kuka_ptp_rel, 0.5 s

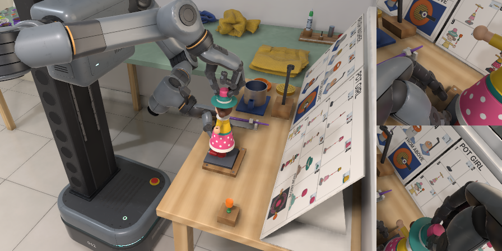R joints 95 77 -79 123 83 -56 44, 565 -95 238, 1 0 -100, 87 50 1, 15, tips 19 30 123, 25 63 125, 6 60 124, -14 42 56. L joints 31 20 -66 107 -19 -92 151, 546 -44 31, 61 -47 -64, -53 -84 11, 6, tips 17 -31 123, 25 -62 125, 6 -44 75, -13 -40 67. Torso joints 512. Base. Camera 836 -779 680, -39 70 -60, 88 47 -3

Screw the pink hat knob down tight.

R: PTP_REL {A1 0.03, A2 0.06, A3 0.01, A4 0.14, A5 -0.02, A6 -0.02, A7 0.10}
R: GRIP(0.4)
R: SET_thumb({thumb_x -1.3, thumb_y 0.0, thumb_z 0.0})
L: GRIP(6.0)
